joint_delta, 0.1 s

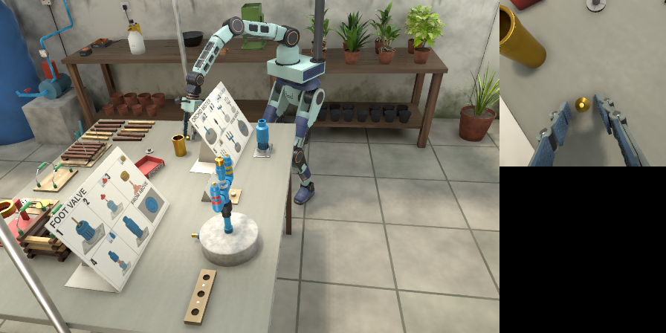R joints 14 67 22 62 -25 34 2, 768 -25 29, 35 5 -93, 13 -99 -1, 47. Torso joints 362. Base. Camera 1628 1414 915, -55 -62 -56, -72 69 -6

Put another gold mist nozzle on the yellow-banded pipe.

R499504499498500497500500
